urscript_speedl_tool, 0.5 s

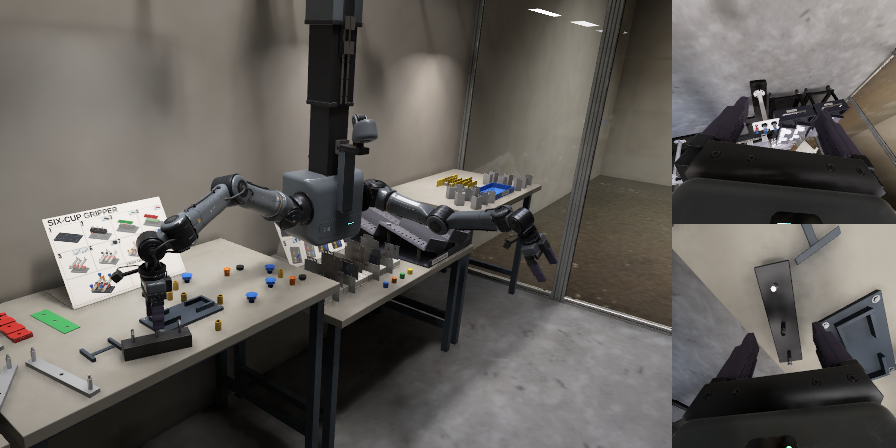R -459 709 1273, -1 100 0, -49 0 87, 76. L 772 680 1684, 56 83 -5, 60 -36 71, 94. Base. Camera 1658, 2 31 95, 100 -5 0

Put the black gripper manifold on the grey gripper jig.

speedl(in_tool([-0.002, -0.004, 0.043, 0.01, -0.01, 0.00]), a=5) # right
rq_move(49) # right
speedl(in_tool([0.000, 0.000, 0.000, 0.00, 0.00, 0.00]), a=5) # left
rq_move(0) # left
set_base([0.000, 0.000, 0.000])
